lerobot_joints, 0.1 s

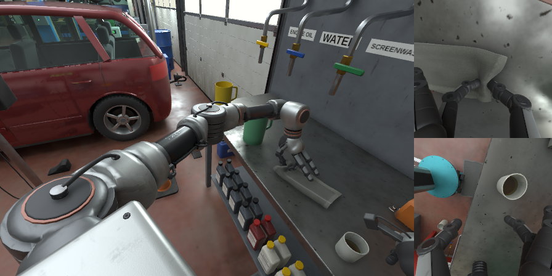R joints 109 34 -110 132 94 -73 95, 461 -119 110, 4 0 -100, 100 0 4, 79, tips 0 -49 145, 23 103 129, 0 48 147, -23 103 129. L joints 81 22 -87 41 -85 81 100, 717 197 20, -2 -17 -98, 13 98 -18, 10, tips 0 16 144, 23 -103 129, 0 -12 147, -23 -102 129. Torso joints 700. Base. Camera 110 61 564, 56 57 -61, 71 -70 0
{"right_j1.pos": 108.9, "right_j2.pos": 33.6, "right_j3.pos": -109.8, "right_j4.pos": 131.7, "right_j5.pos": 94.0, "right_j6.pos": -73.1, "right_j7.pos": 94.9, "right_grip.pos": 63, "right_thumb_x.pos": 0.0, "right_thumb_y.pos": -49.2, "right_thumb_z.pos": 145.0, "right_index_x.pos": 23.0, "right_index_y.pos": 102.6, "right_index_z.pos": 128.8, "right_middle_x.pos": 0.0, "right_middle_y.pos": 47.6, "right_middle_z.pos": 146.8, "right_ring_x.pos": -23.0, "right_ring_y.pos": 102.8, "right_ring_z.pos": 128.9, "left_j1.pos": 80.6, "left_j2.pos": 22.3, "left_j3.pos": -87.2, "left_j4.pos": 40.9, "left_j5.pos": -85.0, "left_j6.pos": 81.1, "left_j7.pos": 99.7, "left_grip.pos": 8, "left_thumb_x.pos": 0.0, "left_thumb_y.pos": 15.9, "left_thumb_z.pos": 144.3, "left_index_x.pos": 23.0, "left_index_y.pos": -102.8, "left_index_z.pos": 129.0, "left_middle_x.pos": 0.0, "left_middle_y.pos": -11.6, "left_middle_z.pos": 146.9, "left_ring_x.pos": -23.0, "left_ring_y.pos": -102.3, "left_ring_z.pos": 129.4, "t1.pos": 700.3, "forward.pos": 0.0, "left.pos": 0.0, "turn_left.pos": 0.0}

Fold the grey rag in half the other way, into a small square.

{"right_j1.pos": 108.9, "right_j2.pos": 33.5, "right_j3.pos": -109.8, "right_j4.pos": 131.5, "right_j5.pos": 94.0, "right_j6.pos": -73.1, "right_j7.pos": 94.8, "right_grip.pos": 63, "right_thumb_x.pos": 0.0, "right_thumb_y.pos": -49.6, "right_thumb_z.pos": 144.9, "right_index_x.pos": 23.0, "right_index_y.pos": 101.8, "right_index_z.pos": 129.4, "right_middle_x.pos": 0.0, "right_middle_y.pos": 47.9, "right_middle_z.pos": 146.8, "right_ring_x.pos": -23.0, "right_ring_y.pos": 102.7, "right_ring_z.pos": 128.9, "left_j1.pos": 80.4, "left_j2.pos": 22.1, "left_j3.pos": -87.2, "left_j4.pos": 40.4, "left_j5.pos": -85.0, "left_j6.pos": 81.0, "left_j7.pos": 99.3, "left_grip.pos": 0, "left_thumb_x.pos": 0.0, "left_thumb_y.pos": 12.9, "left_thumb_z.pos": 145.3, "left_index_x.pos": 23.0, "left_index_y.pos": -102.8, "left_index_z.pos": 129.1, "left_middle_x.pos": 0.0, "left_middle_y.pos": -5.6, "left_middle_z.pos": 146.9, "left_ring_x.pos": -23.0, "left_ring_y.pos": -102.8, "left_ring_z.pos": 129.6, "t1.pos": 700.1, "forward.pos": 0.1, "left.pos": 0.0, "turn_left.pos": 0.0}
